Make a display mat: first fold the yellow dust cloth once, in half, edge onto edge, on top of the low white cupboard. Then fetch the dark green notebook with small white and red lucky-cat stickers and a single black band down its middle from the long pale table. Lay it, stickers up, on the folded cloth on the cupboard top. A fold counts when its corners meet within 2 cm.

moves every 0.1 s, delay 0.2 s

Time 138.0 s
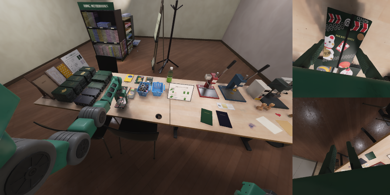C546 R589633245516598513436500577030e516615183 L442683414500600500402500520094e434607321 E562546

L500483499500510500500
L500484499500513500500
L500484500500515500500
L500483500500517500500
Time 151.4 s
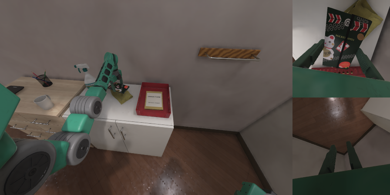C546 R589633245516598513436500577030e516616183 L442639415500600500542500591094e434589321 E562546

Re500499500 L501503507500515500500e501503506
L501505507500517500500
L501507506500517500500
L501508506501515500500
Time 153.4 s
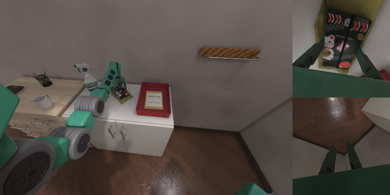C546 R589633245516598513436500577030e516615183 L443658420500600500578500563094e435593326 E562546

L500506500
L499506501
L499505501
L500499500
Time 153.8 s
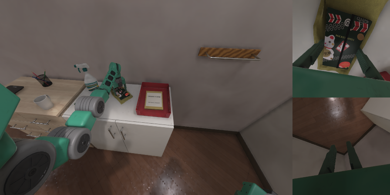C546 R589633245516598513436500577030e516615183 L443660420500600499578500563094e435594326 E562546

hold
L500500499
hold
hold
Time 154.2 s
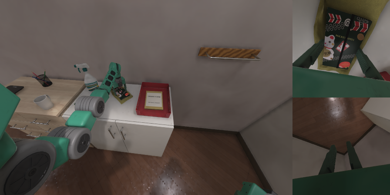C546 R589633245516598513436500577030e516615183 L443659420500600500578500563094e435594326 E562546

hold
L500500500500500500510
L500499500
hold
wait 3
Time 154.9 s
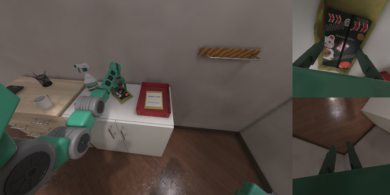C546 R589633245516598513436500577030e516615183 L443659420500600500578500563094e435594326 E562546

hold
L500500500
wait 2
L500493500
L500484500
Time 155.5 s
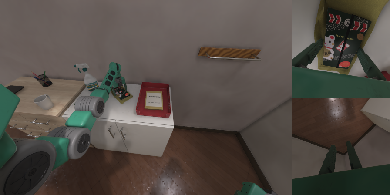C546 R589633245516598513436500577030e516615183 L443659420500600500578500563104e435594326 E562546

L499472500
L496464499
L487454496
L478451493e491488495
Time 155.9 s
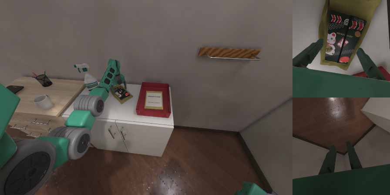C546 R589633245516598513436500577030e516615183 L442651420500600500578500563104e435592326 E562546

L469456490e487491496
Re500500500 L464464489e485489494
L464474489
L469483491
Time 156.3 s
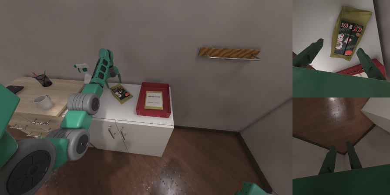C546 R589633245516598513436500577030e516615183 L432632417500600500578500563104e431587324 E562546

L481492494
hold
L500500500
hold
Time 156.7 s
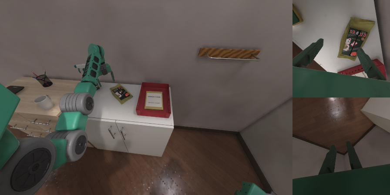C546 R589633245516598513436500577030e516616183 L422626414500600500578500563104e426584322 E562546

L500501500500500500460
L498507504501502500460
L497514509503505501460
L495521513504507501500
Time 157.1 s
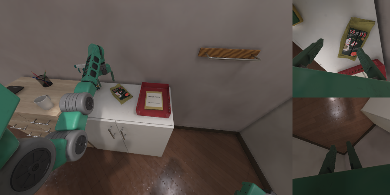C546 R589633245516598513436500577030e516616183 L422627414500600500578500562104e426585322 E562546

L494526516504508501500
L494528518505509501460
L494527519505509501460
L493527518505509501460
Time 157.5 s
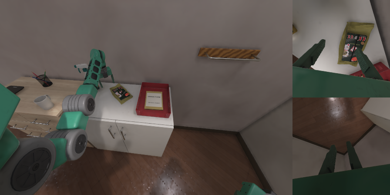C546 R589633245516598513436500577030e516616183 L420636420499600505584498554088e426588324 E562546

L493527518505509501460
L494523516505508501460
L496518512504506501500
L498509507
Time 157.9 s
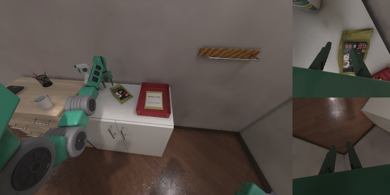C546 R589633245516598513436500577030e516616183 L417648428499599512591496541048e424593326 E562546

L499503503
hold
hold
L500504501500500500481
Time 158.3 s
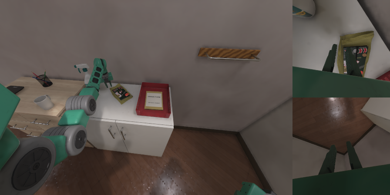C546 R589633245516598513436500577030e516616183 L416651430499599514592496539026e424593327 E562546

L499509502
L499514503
L498516504
L499514504
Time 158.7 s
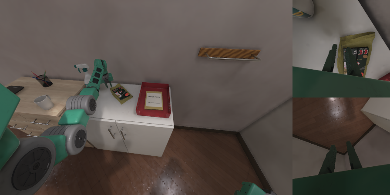C546 R589633245516598513436500577030e516616183 L416653430499599514592496539026e424593327 E562546

L499511504
L500506502501500500500
hold
hold
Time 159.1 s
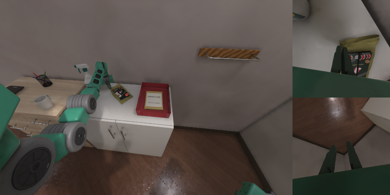C546 R589633245516598513436500577030e516616183 L416659432499599514592496539003e424594329 E562546

hold
hold
L500503500
L500505500
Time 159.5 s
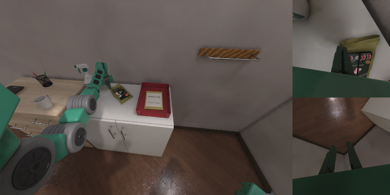C546 R589633245516598513436500577030e516616183 L416659432499599514592496539003e424594328 E562546

L500506500
L500505501
L500506500
L500506500
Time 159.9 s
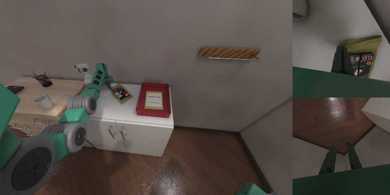C546 R589633245516598513436500577030e516616183 L416661432499599514592496539003e424594329 E562546

L500506500
L500506501
L500506501
L500506500
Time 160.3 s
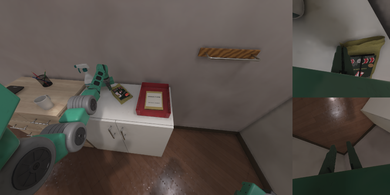C546 R589633245516598513436500577030e516616183 L416663432499599514592496539003e424595329 E562546

L500504499
L500500499
hold
hold
hold
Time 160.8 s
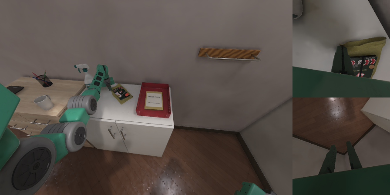C546 R589633245516598513436500577030e516616183 L416664432499599514592496539003e424595329 E562546

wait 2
L500496499
L500490499
L500482499
L501477498
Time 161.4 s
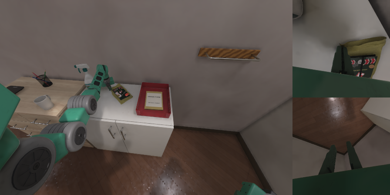C546 R589633245516598513436500577030e516616183 L416663432499599514592496539003e424595329 E562546

L502476495
L502481493
L502489494
hold
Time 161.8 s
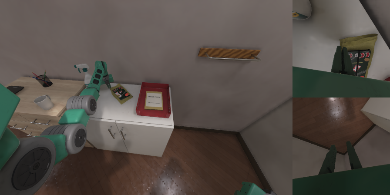C546 R589633245516598513436500577030e516616183 L416655431499599515592496539003e424594327 E562546

hold
hold
hold
L500494494500499500540
L499487488499498500540
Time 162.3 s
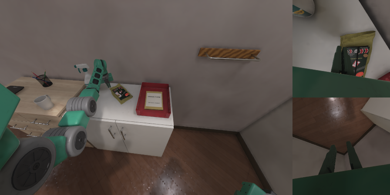C546 R589633245516598513436500577030e516616183 L416652430499599514592496539003e424595326 E562546

L499481481498496499540
L499480477498494499540
L498479476498493499540
L497482476497491499540
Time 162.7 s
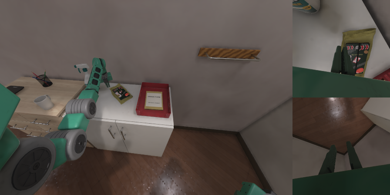C546 R589633245516598513436500577030e516616183 L416646424499599513590495543010e424597321 E562546

L496486477496489499540
L495490478495488499540
L492493478494486498540
L490494479494484498540
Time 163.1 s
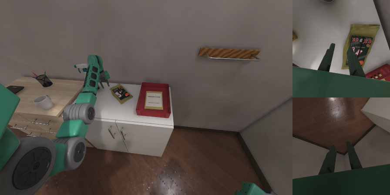C546 R589633245516598513436500577030e516616183 L415640415499599510585496553041e424598317 E562546

L490496482495485498540
L493497486496488499536
L496499492497493500500
hold
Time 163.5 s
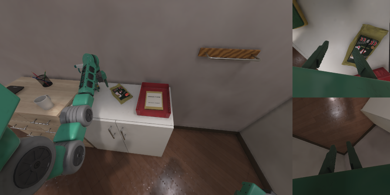C546 R589633245516598513436500577030e516616183 L411637406500600502570498571081e422597314 E562546

hold
hold
hold
hold
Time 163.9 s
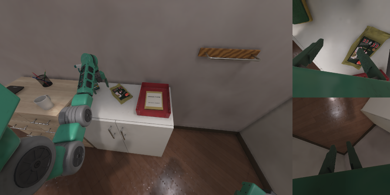C546 R589633245516598513436500577030e516616183 L410637405500600500567500574104e422597314 E562546

hold
hold
hold
hold
